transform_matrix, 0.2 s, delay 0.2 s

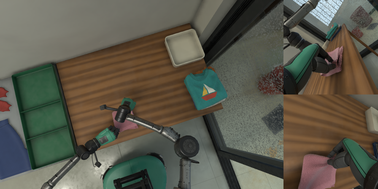R 588 -134 53, -27 16 -95, 79 -52 -31, 0, tips 9 35 125, 17 50 125, 7 45 63, -10 43 56, -22 42 51. L 489 -52 45, 33 -46 -83, -2 87 -49, 0, tips 16 -36 125, 16 -53 126, 7 -45 63, -10 -43 56, -22 -42 51. Base. Camera 465 -191 1164, 16 -5 -99, -32 -95 0
right matrix: 0.545 0.795 -0.267 0.588 0.838 -0.522 0.159 -0.134 -0.013 -0.311 -0.950 0.053; gripper: 0.000; thumb: 0.009 0.035 0.125; index: 0.017 0.050 0.125; middle: 0.007 0.045 0.063; ring: -0.010 0.043 0.056; little: -0.022 0.042 0.051
left matrix: -0.945 -0.020 0.326 0.489 -0.176 0.872 -0.457 -0.052 -0.275 -0.490 -0.827 0.045; gripper: 0.000; thumb: 0.016 -0.036 0.125; index: 0.016 -0.053 0.126; middle: 0.007 -0.045 0.063; ring: -0.010 -0.043 0.056; little: -0.022 -0.042 0.051
base: 0.000 0.000 0.000

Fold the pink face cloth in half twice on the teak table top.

right matrix: 0.545 0.795 -0.267 0.587 0.838 -0.522 0.159 -0.134 -0.013 -0.310 -0.951 0.053; thumb: 0.016 0.049 0.122; index: 0.019 0.039 0.121; ring: -0.010 0.043 0.055; little: -0.021 0.041 0.052
left matrix: -0.927 -0.009 0.374 0.490 -0.175 0.893 -0.414 -0.047 -0.330 -0.450 -0.830 0.041; thumb: 0.015 -0.050 0.121; index: 0.018 -0.040 0.121
